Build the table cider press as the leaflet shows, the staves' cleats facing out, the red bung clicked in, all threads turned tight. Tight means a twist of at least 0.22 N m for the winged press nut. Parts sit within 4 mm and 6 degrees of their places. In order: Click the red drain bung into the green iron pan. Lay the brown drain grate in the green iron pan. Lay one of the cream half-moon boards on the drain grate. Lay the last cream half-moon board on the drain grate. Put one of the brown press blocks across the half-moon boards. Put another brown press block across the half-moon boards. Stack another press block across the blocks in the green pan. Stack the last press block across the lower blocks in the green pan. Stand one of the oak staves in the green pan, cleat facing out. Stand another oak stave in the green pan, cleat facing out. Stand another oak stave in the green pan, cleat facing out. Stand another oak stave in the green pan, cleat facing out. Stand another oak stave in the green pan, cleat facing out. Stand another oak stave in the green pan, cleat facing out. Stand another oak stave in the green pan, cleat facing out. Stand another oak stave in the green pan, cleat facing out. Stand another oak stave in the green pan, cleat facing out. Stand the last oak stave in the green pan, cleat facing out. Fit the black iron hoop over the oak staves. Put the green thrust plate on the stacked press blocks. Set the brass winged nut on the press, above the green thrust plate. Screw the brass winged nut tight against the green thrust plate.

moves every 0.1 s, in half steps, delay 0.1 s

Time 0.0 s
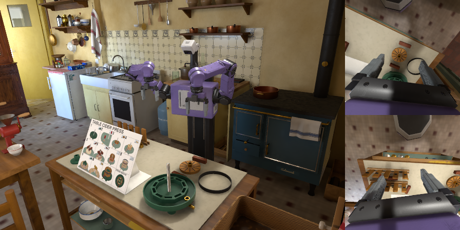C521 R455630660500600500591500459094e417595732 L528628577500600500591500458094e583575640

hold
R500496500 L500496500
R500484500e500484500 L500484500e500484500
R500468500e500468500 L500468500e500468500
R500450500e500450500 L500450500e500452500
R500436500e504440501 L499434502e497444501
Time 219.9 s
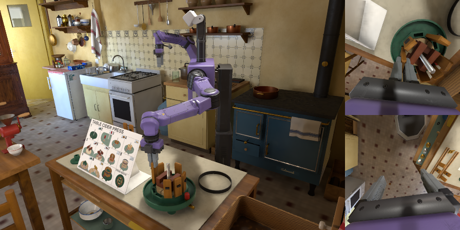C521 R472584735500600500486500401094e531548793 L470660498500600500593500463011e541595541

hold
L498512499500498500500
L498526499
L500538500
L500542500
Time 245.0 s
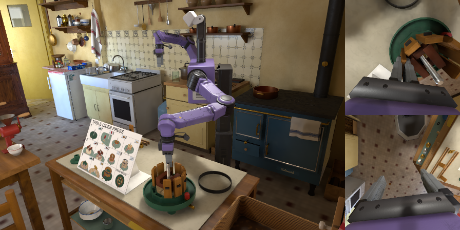C521 R472584735500600500486500401094e531549793 L488668509500600500494500400011e562607549

hold
hold
L500500500500500500511
hold
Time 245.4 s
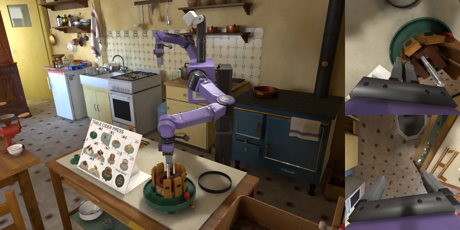C521 R472584736500600500486500401094e531549793 L488668509500600500494500400022e561607549

hold
hold
hold
hold
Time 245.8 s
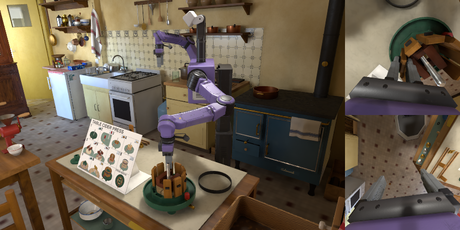C521 R472584735500600500486500401094e531549793 L488668509500600500494500400022e561607549

hold
hold
L499466502e506498502
L498436508500500500512
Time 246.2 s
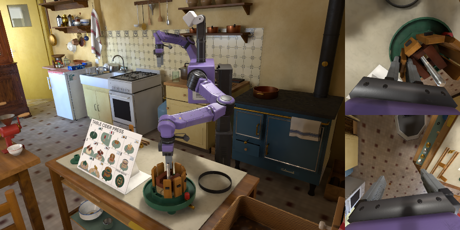C521 R472584735500600500486500401094e531549793 L488668509500600500494500400022e561607549

L482422536500504500500
L465432571500510500500
L448460607500514500500
L436484631500516500500e487482490
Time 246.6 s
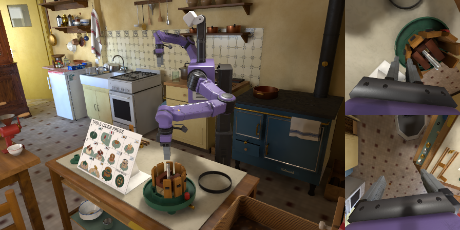C521 R472584735500600500486500401094e531549793 L485657515500600499492499400022e562604549

L432500644502516501500e475488486
L429508648502518501500e460490481
L430510650503518499500e445488476
L430510650503518499500
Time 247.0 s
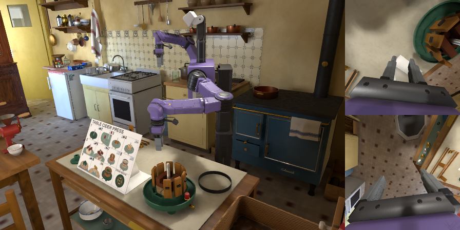C521 R472584735500600500486500401094e531549793 L473657540500600499481499402034e557601546

L430510652502518501500
L428510649502518501500
L428510649502520501500
L428510649500518500500
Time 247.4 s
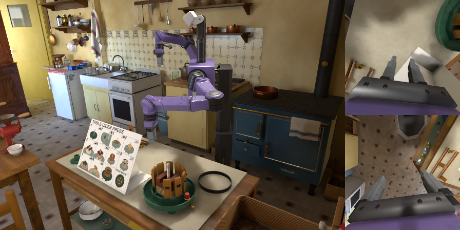C521 R472584735500600500486500401094e531549793 L463658561500600500473500404034e547598543

L428510649500518500500
L428510651500518500500
L428510651502518501500
L428510649502518501500
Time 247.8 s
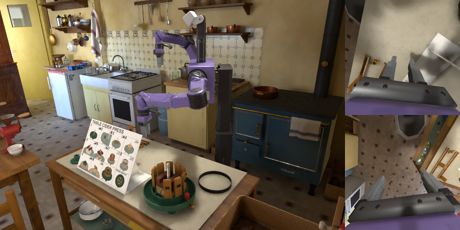C521 R472584735500600500486500401094e531549793 L452660584500600499464499407034e525594541

L428508649501518503500
L428508649501518503500
L428508651501518503500
L428510651502518501500
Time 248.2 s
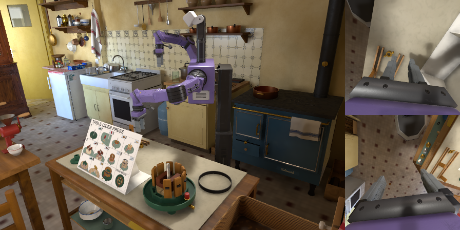C521 R472584735500600500486500401094e531549793 L439661610500600499454500411034e494587550

L426510651502520501500e369488606
L426508651502520501500
L426508651501518503500
L426508649501518503500
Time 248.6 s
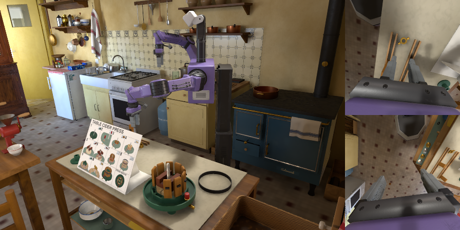C521 R472584736500600500486500401094e531549793 L430663631501600499446500416034e478585563

L435508635501516503500e427508620
L447506611501514503500e444516604
L465504573e469514566
Le485504535
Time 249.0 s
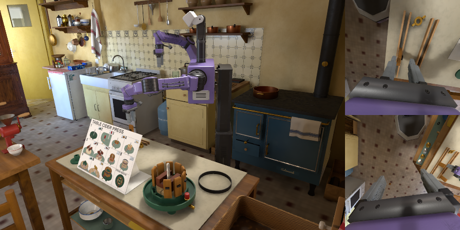C521 R472584736500600500486500401094e531549793 L420664651501600499439500421034e465585582

hold
hold
hold
hold
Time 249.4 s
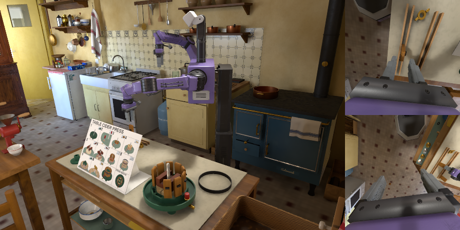C521 R472584735500600500486500401094e531549793 L419664654500600500438500422034e463586587

hold
L500518500
L500536500
L500552500
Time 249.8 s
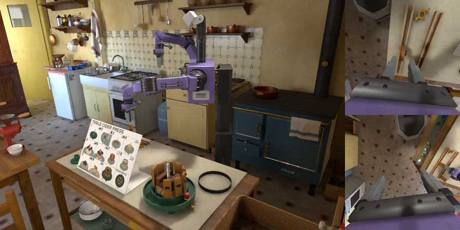C521 R472584736500600500486500401094e531549793 L418665654500600500438500422034e463586587

L497556501
L500558500e498534508
L500554500
L503538499
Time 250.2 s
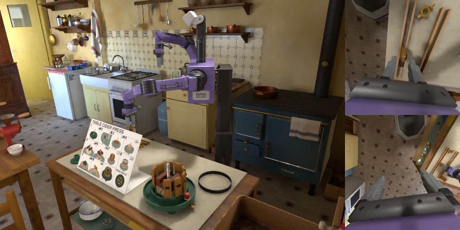C521 R472584736500600500486500401094e531549793 L418674654500600500438500422034e462590589

L500520500
hold
L500502500
hold
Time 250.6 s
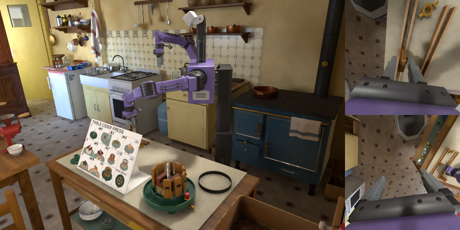C521 R472584735500600500486500401094e531549793 L418678654500600500438500422034e462593589

L500500500500500500466
hold
hold
hold
hold
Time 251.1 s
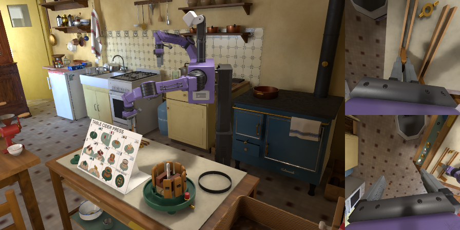C521 R472584736500600500486500401094e531549793 L418678654500600500438500422011e462593589

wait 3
L501466498
L502432494
L508400473500502500500e518452455
L519392445501506498500
L529398408501510498500
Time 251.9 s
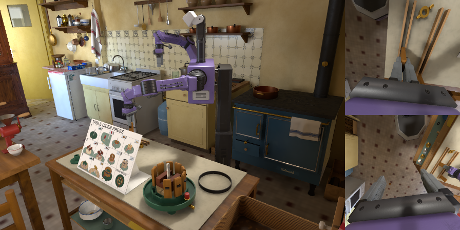C521 R472584736500600500486500401094e531549793 L418670653499600500438500422011e463588587

L537408382501512498500
L542420364501514498500e583474381
L546424359499516497500e592484386
L545426357498516499500e600496393
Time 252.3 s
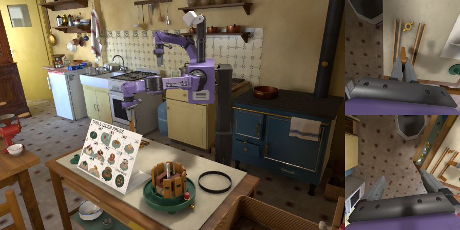C521 R472584735500600500486500401094e531549793 L424653634499600501433500426011e476581566

L545426357498516499500e606502403
L547428357499516497500
L547428355499516497500
L547428355499516497500
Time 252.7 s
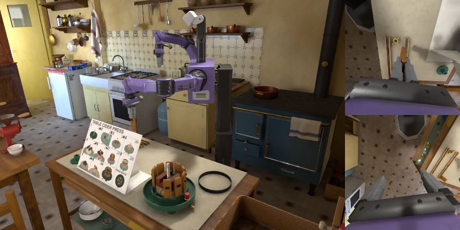C521 R472584736500600500486500401094e531549793 L430643615499600501427500431011e489581554

L545426355499516497500
L545426357499516497500
L545426357500516500500
L545428357500516500500
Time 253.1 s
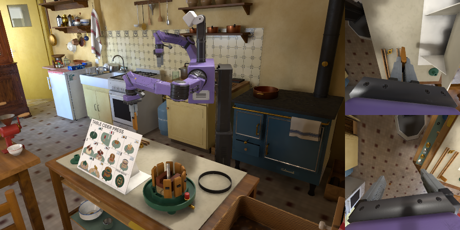C521 R472584735500600500486500401094e531549793 L438630590500600500421500439011e510586543

L545428355498518499500
L545428355499518497500
L545428355499516497500
L543428354499516497500
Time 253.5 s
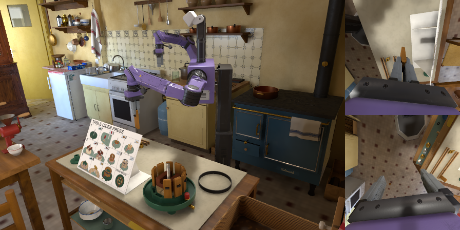C521 R472584735500600500486500401094e531549793 L444620570499600501416500445011e519590541

Re500502500 L544430352498516499500e539502495
L545438350498518499500e537488495
Re500498500 L548448347498518499500e539476497
Re501498498 L549464343498518499500e536474499
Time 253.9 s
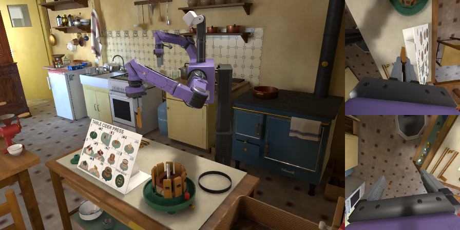C521 R472584735500600500486500401094e531549793 L451609547500600501412500453011e525592540

L549478342498516499500e528480498
L550488340498516499500e516484501
L550492340500518500500e504488499
L553494338498518499500e493486502
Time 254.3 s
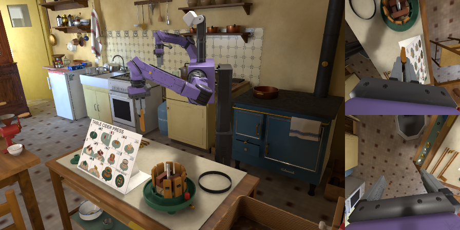C521 R472584735500600500486500401094e531549793 L459604520500600501407500462011e530588540

L552500340498518499500e479488502
L548518352498516499500e472494502
L542542371498514499500
L530578409498510499500
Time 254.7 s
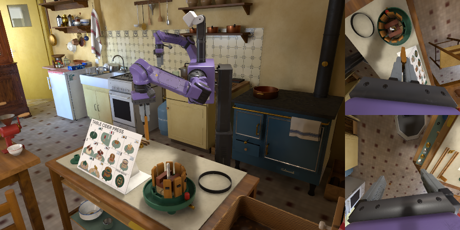C521 R472584735500600500486500401094e531549793 L466605496500600501404500471011e526587540

L519606447
L510624476
L505632491
L503636497
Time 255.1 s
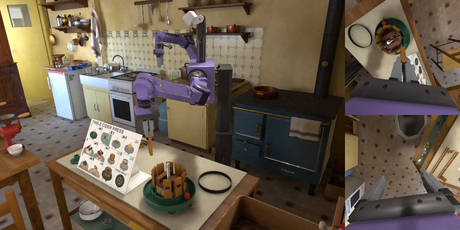C521 R472584735500600500486500401094e531549793 L469618487501600501403501474011e528589540

L501636498
L501636498
L500634500
L502624501
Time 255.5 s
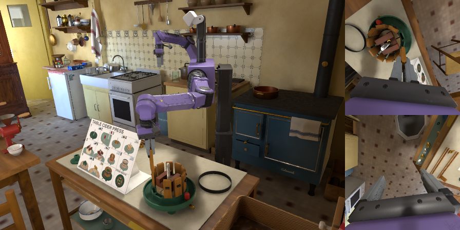C521 R472584735500600500486500401094e531549793 L469642487501600500403501474011e533593540

L504608501
L504574499
hold
hold
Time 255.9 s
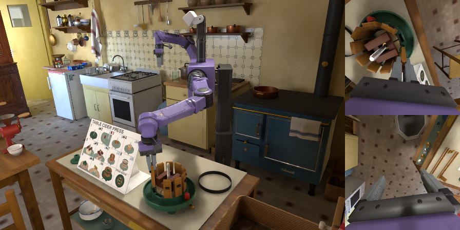C521 R472584735500600500486500401094e531549793 L469658487500600500403501474011e533594540

hold
hold
L499514502498502499500
L499528504496502499500
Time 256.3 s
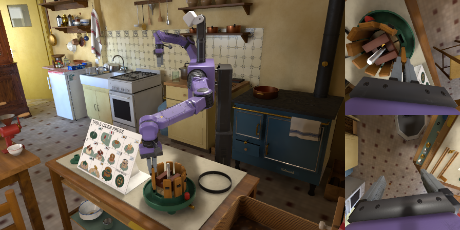C521 R472584735500600500486500401094e531549793 L470660487500600500403500474011e533594540

L499542504
L499548502
L500542500
L500534500
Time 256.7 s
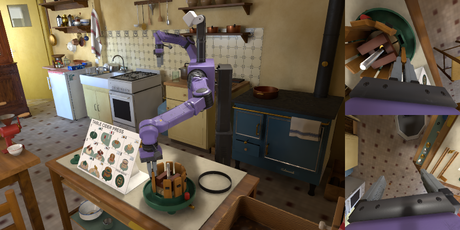C521 R472584735500600500486500401094e531549793 L469667487501600498403500475011e532594540

L500520500
hold
hold
hold
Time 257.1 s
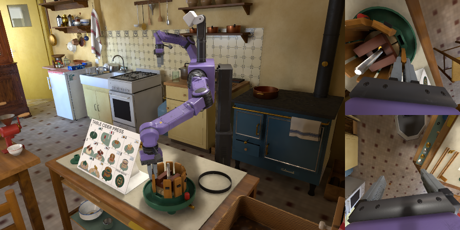C521 R473584736500600500486500401094e531549793 L470668487500600498403500475011e531594540

hold
L500506500
L500502500500500500511
hold
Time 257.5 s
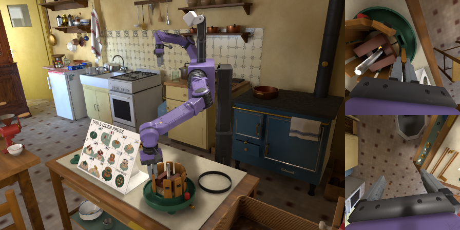C521 R473584736500600500486500401094e531549793 L469668487501600498403500475011e531594540

L500500500
hold
hold
hold
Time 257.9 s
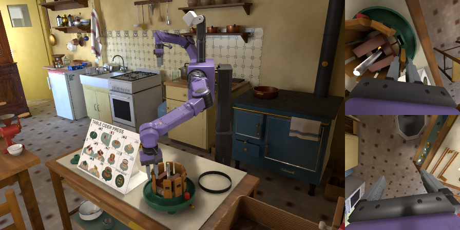C521 R472584735500600500486500401094e531549793 L469668487501600498403500475022e532594540

hold
hold
hold
hold
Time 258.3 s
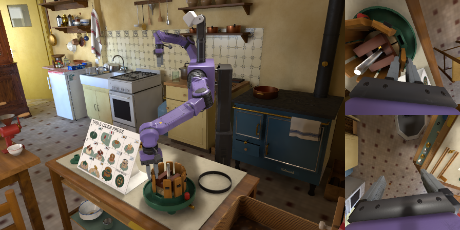C521 R472584735500600500486500401094e531549793 L469668487501600498403500475022e532594540

L500466500
L499432502500500500512
L497396501
L500378500
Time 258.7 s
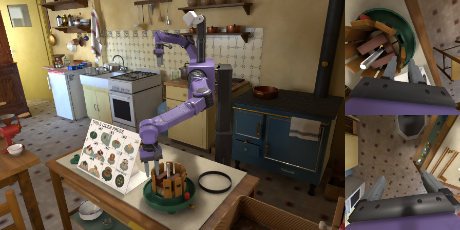C521 R472584735500600500486500401094e531549793 L469660487500600498403500475034e534594540

L500368500
L500366500
L495366509
L487372523500498500500
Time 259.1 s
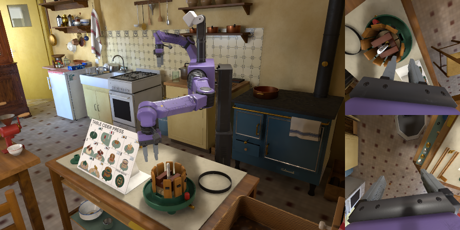C521 R472584735500600500486500401094e531549793 L469640487500600498403500475034e534592540

L467400559502494501500
L447434597504488499500
L431468627506486500500
L422488641508484500500
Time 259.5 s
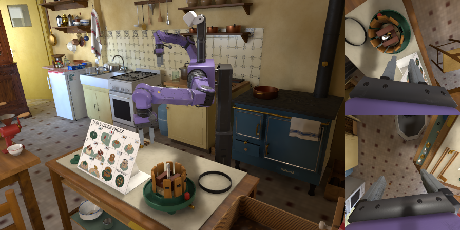C521 R472584735500600500486500401094e531549793 L464627496500600499404500471034e534591540

L418498648508484502500
L418502650510484503500
L417502652510484503500
L417502652510484503500
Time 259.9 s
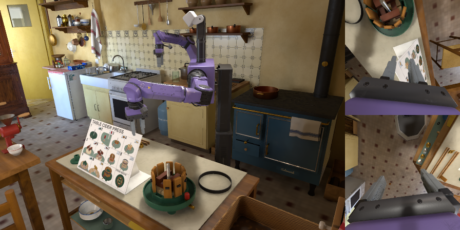C521 R472584735500600500486500401094e531549793 L452626519499600502407500463034e532589540

L417502652508482502500
L418502650508482502500
L418502650508482502500
L418502648507484504500
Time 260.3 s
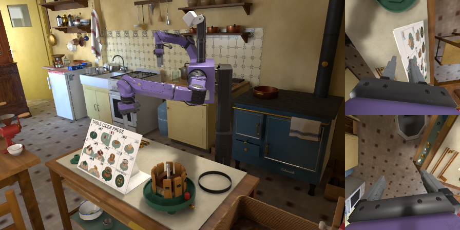C521 R472584735500600500486500401094e531549793 L437627545497600506411500454034e521588541

L418506648507484504500
L418514648507484504500
L421526647507484504500
L422538643507484504500
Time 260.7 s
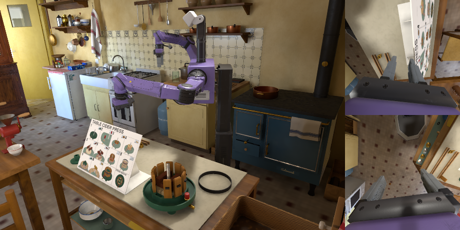C521 R472584735500600500486500401094e531549793 L424628568494599509416500446034e508588544

L423548639506484506500e413510536
Re500504500 L424554637506484506500e411516543
L422558637506484506500
L421560639506486506500
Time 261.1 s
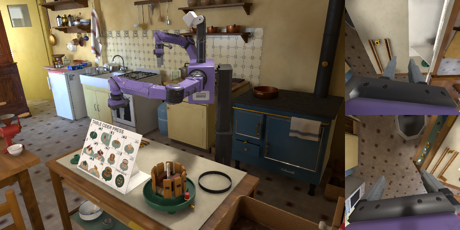C521 R472584735500600500486500401094e531549792 L412636590491599512421500439034e494589551

L421562639506486506500
L424562637506486506500e414522574
L424562637506484506500e416524583
L424560637505484506500e418532594
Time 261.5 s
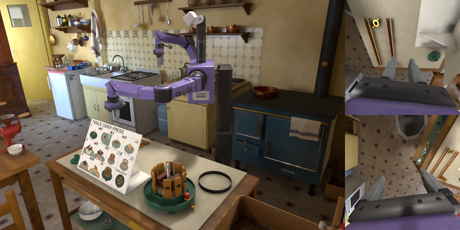C521 R472584736500600500486500401094e531549793 L400646612488598514426501433034e479592562

L422560637504484508500
L422560637504484508500
L422560635504484508500
L423560631504486508500
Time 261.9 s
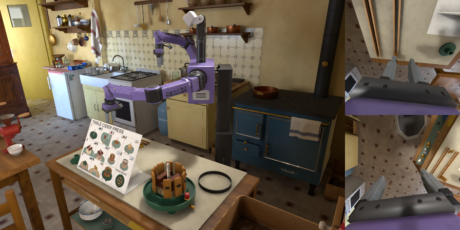C521 R472584735500600500486500401094e531549793 L388655633484598515432501426034e467597579

L432554617504486508500
L442544599504488508500e468526616
L463528564
L479514533
